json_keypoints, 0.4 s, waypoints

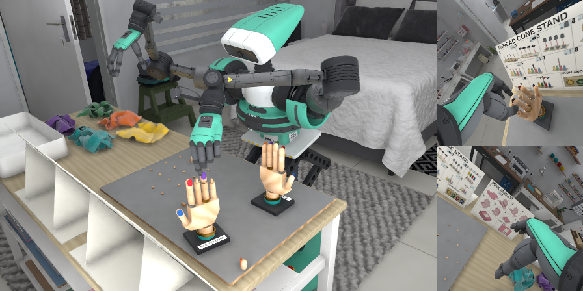R 461 -301 1193, 0 -1 -100, 100 0 0, 96, tips 15 -12 123, 21 106 124, 4 106 125, -13 107 122, -28 104 102. L 597 222 1046, 5 3 -100, -84 -54 -6, 13, tips 15 -27 125, 15 -67 126, 6 -43 74, -10 -40 66, -21 -39 59. Base. Camera 1127 875 1512, -60 -67 -44, -72 69 -6
{"right": {"points": [460.7, -300.6, 1313.5, 402.8, -301.4, 1193.5, 518.8, -301.5, 1193.5], "thumb": [14.9, -12.0, 123.1], "index": [21.1, 105.6, 124.2], "middle": [3.9, 106.3, 125.3], "ring": [-12.5, 106.7, 121.6], "little": [-28.2, 104.4, 102.2]}, "left": {"points": [590.7, 218.0, 1165.6, 583.2, 213.2, 1044.9, 610.5, 230.9, 1046.9], "thumb": [15.2, -27.4, 124.8], "index": [14.7, -66.6, 125.9], "middle": [6.4, -43.2, 73.9], "ring": [-9.7, -40.3, 66.1], "little": [-21.0, -39.3, 59.2]}, "base": [0.0, 0.0, 0.000]}

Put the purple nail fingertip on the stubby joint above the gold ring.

{"right": {"points": [461.0, -300.9, 1313.3, 403.0, -301.8, 1193.2, 519.0, -301.9, 1193.3]}, "left": {"points": [590.8, 217.8, 1165.6, 587.4, 215.8, 1045.1, 606.0, 227.9, 1046.4], "thumb": [15.2, -33.4, 124.8], "index": [16.0, -58.5, 126.0], "middle": [6.4, -43.4, 74.1], "ring": [-9.8, -40.5, 66.1], "little": [-20.7, -39.3, 59.2]}}
